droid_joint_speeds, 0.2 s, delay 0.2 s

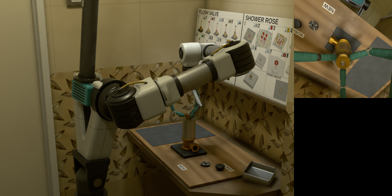R joints 117 18 -103 94 -71 82 168, 483 59 150, 0 0 -100, 10 100 0, 34, tips 0 -23 167, 21 12 168, -20 11 167. Torso joints 266. Camera -503 -1278 727, 49 83 -27, 86 -51 -2

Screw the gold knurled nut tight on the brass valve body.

[-0.16, 0.02, 0.20, -0.02, -0.13, 0.16, -1.94, 0.80, 0.000, 0.000, 0.000, 0.000, 0.000, 0.000, -0.007, 0.001, 0.001, 0.000]
